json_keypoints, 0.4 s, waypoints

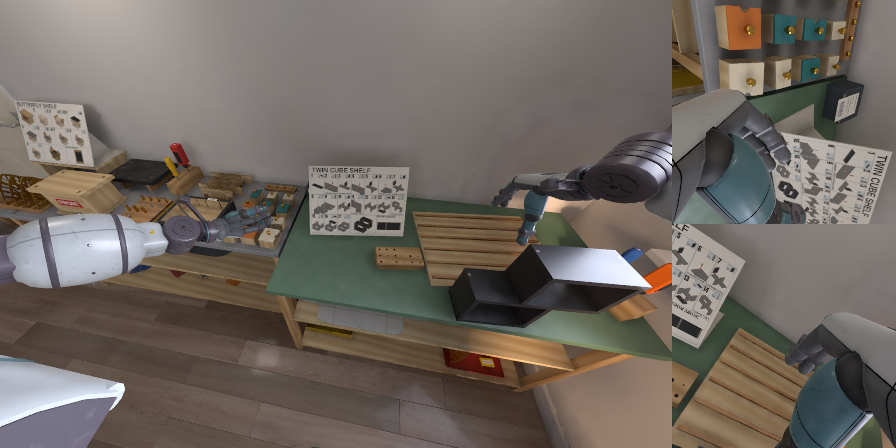R 627 -366 351, 2 -1 -100, 100 6 1, 119, tips 21 -13 152, 30 129 154, 6 129 155. L 646 351 240, 61 -79 9, -39 -20 90, 50, tips 21 -23 153, 30 -93 154, 6 -93 154. Base. Camera 128 14 757, 70 12 -71, 17 -99 0
{"right": {"points": [625.1, -364.8, 471.1, 557.6, -370.2, 350.1, 696.4, -362.4, 352.2], "thumb": [21.3, -12.8, 151.8], "index": [29.6, 128.8, 153.7], "middle": [5.6, 129.1, 154.8]}, "left": {"points": [572.8, 445.8, 229.4, 632.3, 344.1, 271.1, 659.5, 358.3, 208.5], "thumb": [21.4, -22.9, 153.1], "index": [30.0, -92.9, 154.5], "middle": [6.1, -93.2, 154.1]}, "base": [0.0, 0.0, 0.000]}

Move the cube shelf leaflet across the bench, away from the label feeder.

{"right": {"points": [624.9, -365.0, 471.4, 557.5, -370.3, 350.3, 696.2, -362.5, 352.4], "thumb": [21.6, -13.7, 151.9], "index": [29.5, 128.5, 153.8], "middle": [5.6, 129.3, 154.8]}, "left": {"points": [684.0, 425.2, 304.9, 704.4, 302.7, 318.6, 745.4, 323.7, 265.7], "thumb": [21.4, -22.8, 153.6], "index": [29.9, -92.4, 154.6], "middle": [6.1, -92.4, 154.4]}, "base": [-0.1, -0.1, 0.000]}
